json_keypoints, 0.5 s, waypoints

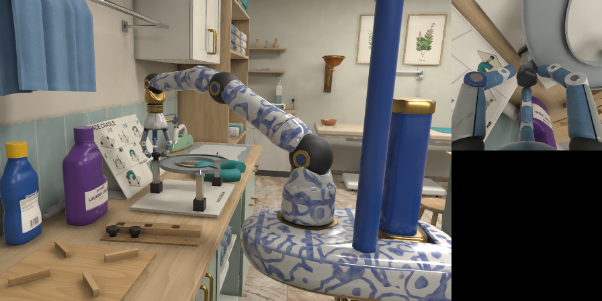R 598 -312 165, 0 0 -100, -40 92 0, 39, tips 0 -27 147, 24 13 146, -24 13 147. Base. Camera 121 964 452, 16 -97 -20, -98 -17 2
{"arm": {"points": [598.5, -311.5, 284.9, 610.0, -338.6, 165.0, 586.8, -284.8, 164.9], "thumb": [0.0, -27.4, 146.6], "index": [23.8, 13.5, 146.3], "middle": [-23.6, 13.4, 146.6]}, "base": [0.0, 0.0, 0.000]}

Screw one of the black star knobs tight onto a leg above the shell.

{"arm": {"points": [598.5, -311.8, 284.9, 611.4, -323.8, 164.9, 585.6, -300.3, 164.9], "thumb": [0.0, -19.8, 146.6], "index": [18.4, 10.7, 146.3], "middle": [-19.2, 11.4, 146.3]}, "base": [0.1, -0.1, 0.000]}
